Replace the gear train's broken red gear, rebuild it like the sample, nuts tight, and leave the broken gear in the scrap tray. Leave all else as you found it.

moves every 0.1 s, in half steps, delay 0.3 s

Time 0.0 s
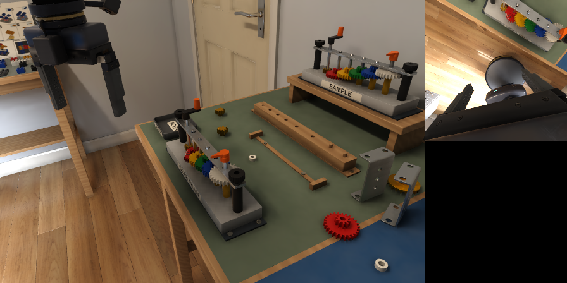C532 R443551359500600499594500466110e419476279

hold
B502502497
B509509491
B518518482
B527526472
B534532465
B540537459
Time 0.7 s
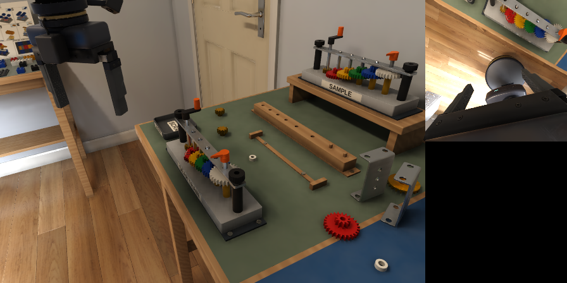C532 R443550361500600500593500464110e418476281

B544540455
B547543452
R502500501 B547543453
B544541455
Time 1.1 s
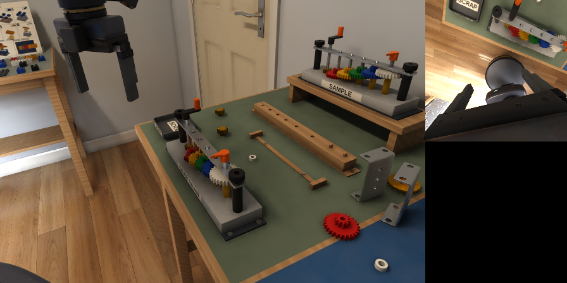C532 R446551377500600499589500454110e412476298

B541538458
B536533463
B529527469
B521520478
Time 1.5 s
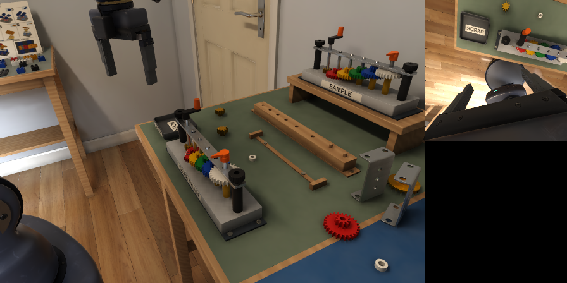C532 R452551397500600499581500442110e408476324

B511511488
hold
hold
hold
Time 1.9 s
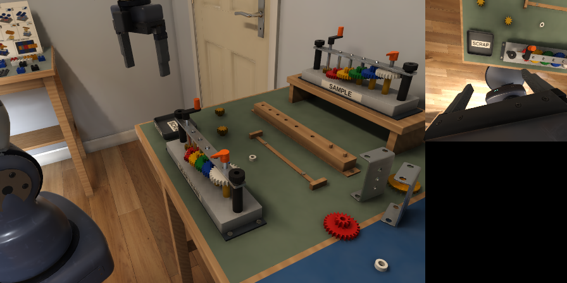C532 R457551408500600499576500435110e407476341

hold
R510502489500506500460
R520506476500512500460
R536512462500520500460
